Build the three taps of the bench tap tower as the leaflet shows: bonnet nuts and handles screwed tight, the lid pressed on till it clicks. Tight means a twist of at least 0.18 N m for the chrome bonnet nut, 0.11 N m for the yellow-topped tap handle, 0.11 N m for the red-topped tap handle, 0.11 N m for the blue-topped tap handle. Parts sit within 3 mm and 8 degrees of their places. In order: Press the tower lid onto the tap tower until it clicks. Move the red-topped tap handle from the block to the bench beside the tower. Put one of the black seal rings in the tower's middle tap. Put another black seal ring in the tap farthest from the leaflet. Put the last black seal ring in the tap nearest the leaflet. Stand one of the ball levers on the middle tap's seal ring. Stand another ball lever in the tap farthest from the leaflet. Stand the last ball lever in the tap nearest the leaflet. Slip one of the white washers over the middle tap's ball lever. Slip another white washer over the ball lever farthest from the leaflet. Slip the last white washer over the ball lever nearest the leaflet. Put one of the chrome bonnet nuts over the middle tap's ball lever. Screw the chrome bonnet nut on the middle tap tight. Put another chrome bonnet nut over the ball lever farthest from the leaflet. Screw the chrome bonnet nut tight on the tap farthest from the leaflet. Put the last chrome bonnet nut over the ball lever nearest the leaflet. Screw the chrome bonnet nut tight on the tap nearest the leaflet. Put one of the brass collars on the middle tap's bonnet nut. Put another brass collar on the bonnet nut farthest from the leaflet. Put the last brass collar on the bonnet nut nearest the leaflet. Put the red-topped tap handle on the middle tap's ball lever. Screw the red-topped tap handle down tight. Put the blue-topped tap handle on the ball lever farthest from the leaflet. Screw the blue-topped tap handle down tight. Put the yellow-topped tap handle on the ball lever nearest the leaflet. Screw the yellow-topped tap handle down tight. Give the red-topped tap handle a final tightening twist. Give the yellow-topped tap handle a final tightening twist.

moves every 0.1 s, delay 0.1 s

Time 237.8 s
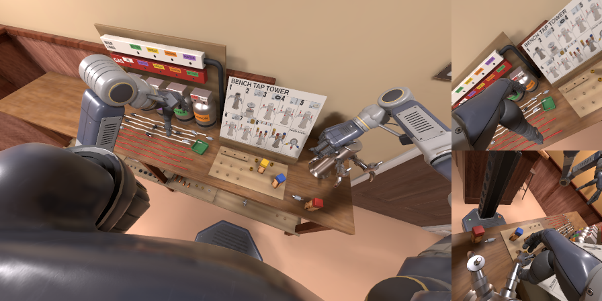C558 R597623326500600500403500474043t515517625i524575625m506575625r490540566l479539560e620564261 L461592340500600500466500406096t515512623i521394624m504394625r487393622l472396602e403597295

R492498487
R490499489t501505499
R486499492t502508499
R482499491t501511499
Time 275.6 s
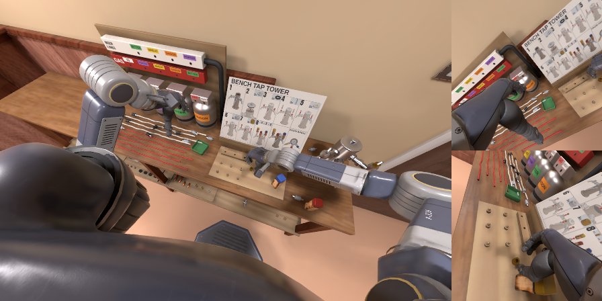C558 R535664334500600500443500582027t515526625i523567625m506568625r490541566l479539559e609581271 L461592340500600500466500406096t515512623i521394624m504394625r487393622l472396602e403598295

R500508499
R500516498
R500517498
R500515498
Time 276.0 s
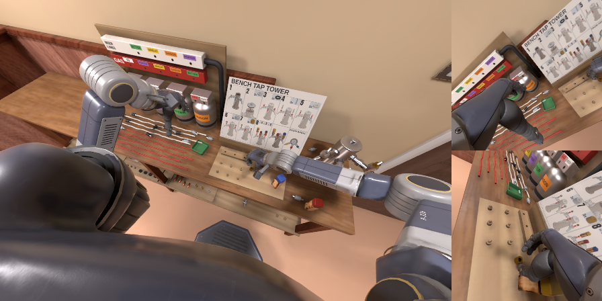C558 R535669334500600500443500582027t515526625i523567625m506568625r490541566l479539559e608584270 L461592340500600500466500406096t515512623i521394624m504394625r487393622l472396602e403598295

R500511498
R499507498
R500503499
hold
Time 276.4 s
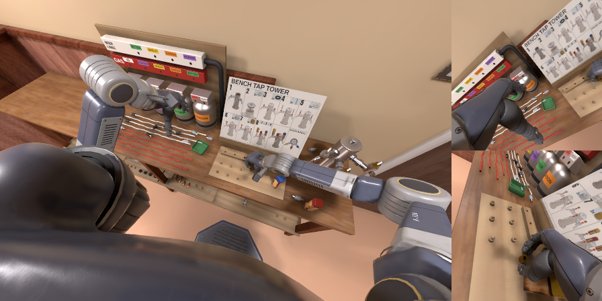C558 R535673334500600500443500582027t515526625i523567625m506568625r490541566l479539559e606587270 L461592340500600500466500406096t515512623i521394624m504394625r487393622l472396602e403598295

hold
Rt500505500i500496500m501496500
Ri500495500m501495500
Rt500505500i500495500m500495500
Rt500505500i500495500m500495500
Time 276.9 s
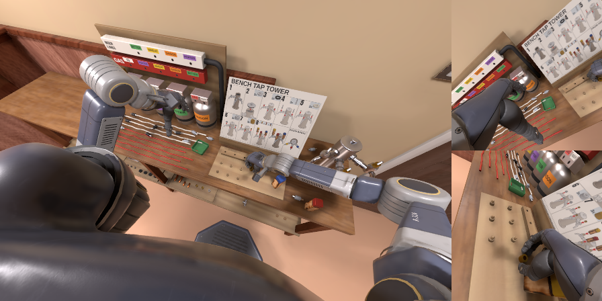C558 R535673334500600500443500582019t515530625i523564625m507564625r490541566l479539559e606587270 L461592340500600500466500406096t515512623i521394624m504394625r487393622l472396602e403598295

Rt500505500i500495500m500495500
Rt500505500i500495500m500495500
R500500499t500500499i500499500m500494500
Rt500504499i500498499m500498499
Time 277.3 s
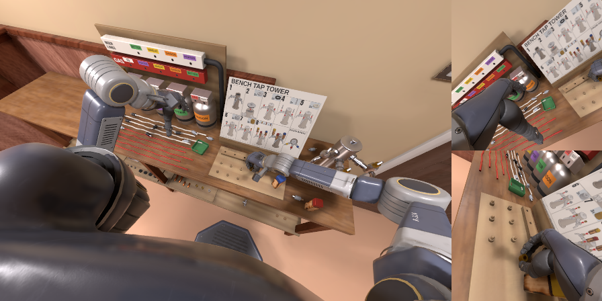C558 R535673334500600500443500582011t515533625i524560626m507559626r490541566l479539559e606587270 L461592340500600500466500406096t515512623i521394624m504394625r487393622l472396602e403598295

Rt501509497i499496498m500498498r500500498l500500498
Rt501511497r500500497l501500497
R500498499
R500491498t501508498i499495499m499496499r500500497l501501497e502491504
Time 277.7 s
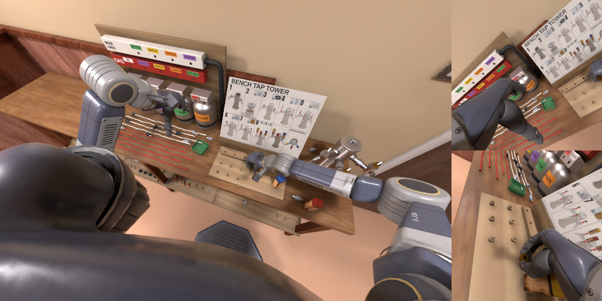C558 R535673334500600500443500582010t515535624i524560625m507559625r490540563l479539557e606587270 L461592340500600500466500406096t515512623i521394624m504394625r487393622l472396602e403598295

R500481497r500500497e506486503
R500466491m500496498l500500498
R502453483t501508498i499494498r500500497l500500498
R508443479t502509497l500500498
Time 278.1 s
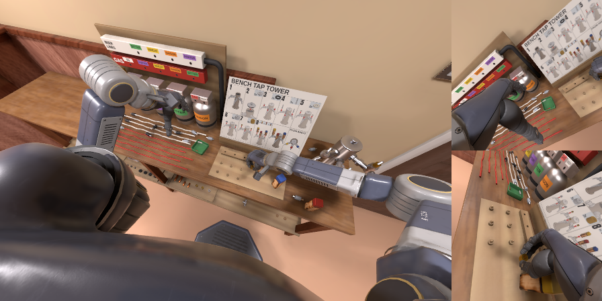C558 R535662331500600500443499582009t515534624i524559626m506558625r490540560l479540555e612579268 L461592340500600500466500406096t515512623i521394624m504394625r487393622l472396602e403597295

R517439478t502511497i499494498r500501497l500501498e525454484
R527441479i499494498m500496499l500501498e525445478
R536444481
R544449485i498493498m499495498r499501499l500501499
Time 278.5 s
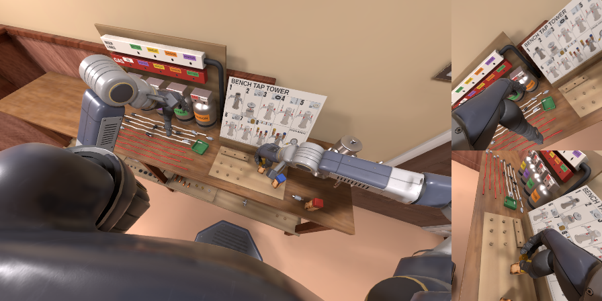C558 R544636322500600501443499582009t515535624i524559626m507559625r491541557l479541552e623558257 L461592340500600500466500406096t515512623i521394624m504394625r487393622l472396602e403598295

R550454488
R556459493
R560464497m500496498r500501499
R563469503
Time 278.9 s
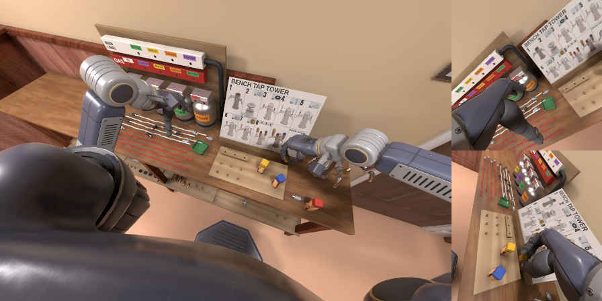C558 R566617318500600500443500582009t515535624i524559626m506558625r490542556l478542551e628545235 L461592340500600500466500406096t515512623i521394624m504394625r487393622l472396602e403598295

R563474508
R559481514e501509491
R551488517
R535493516
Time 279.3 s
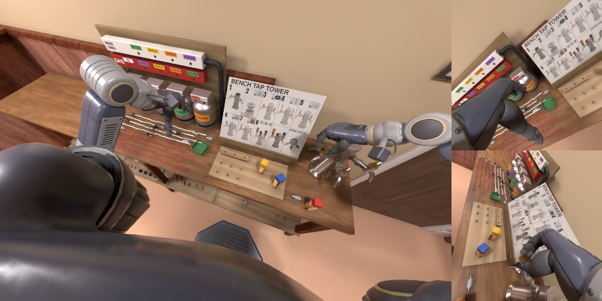C558 R593607323499600500442499582009t515535624i524559626m506558625r490543556l478542551e629549228 L461592340500600500466500406096t515512623i521394624m504394625r487393622l472396602e403597296

R520497512500500499500
R508498506
hold
hold
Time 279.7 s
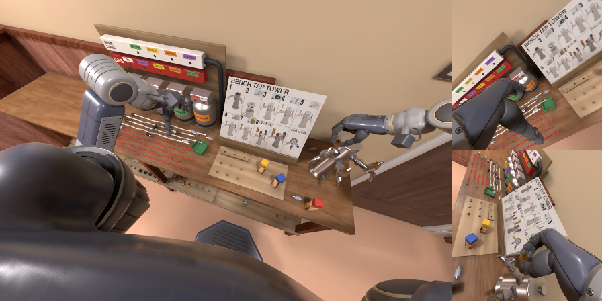C558 R601605327499600500442500582009t515535624i524559626m506558625r490543556l478542551e629551230 L461592340500600500466500406096t515512623i521394624m504394625r487393622l472396602e403597295

hold
R500500499
hold
R500503499499500501500
R499508499499500503500
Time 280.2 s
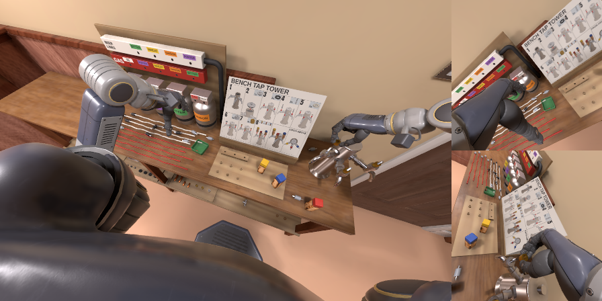C558 R601606327500600500442500582009t515535624i524559626m506558625r490543556l478542551e629551231 L461592340500600500466500406096t515512623i521394624m504394625r487393622l472396602e403597296

R499511498499500504500
R500509498499500504500
R500508499e500504503
R499509499500500501500
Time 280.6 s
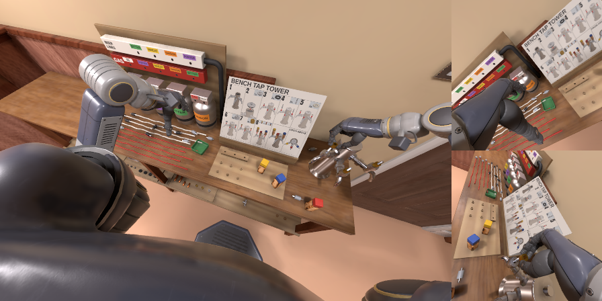C558 R600610327494600498442498582009t515535624i524559626m506558625r490543556l478542551e629555231 L461592340500600500466500406096t515512623i521394624m504394625r487393622l472396602e403597295

R499510499
R500511498
R500511499
R500509499t501511496i499492497m500497499
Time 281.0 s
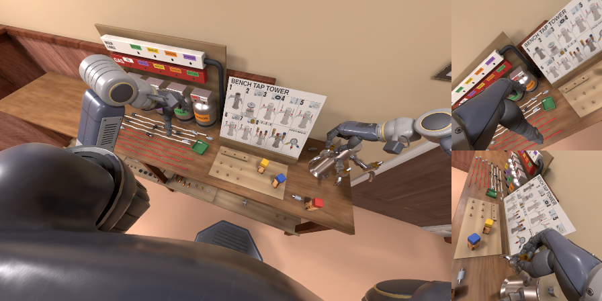C558 R600615327494600498442498582009t515535624i524559626m506558625r490543556l478542551e629558231 L461592340500600500466500406096t515512623i521394624m504394625r487393622l472396602e403597295

R499507499
R499506499
R499506499
R500505499
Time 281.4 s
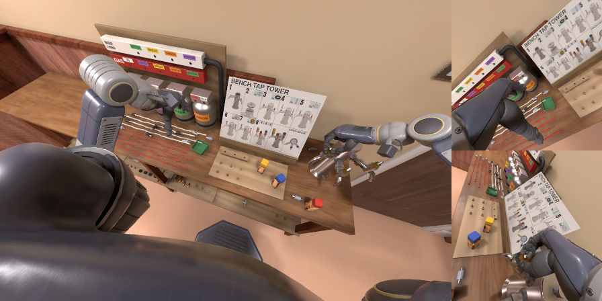C558 R600618327494600498442498582009t515535624i524558625m506558625r490543556l478542551e629560231 L461592340500600500466500406096t515512623i521394624m504394625r487393622l472396602e403597295

R500503499
hold
hold
hold
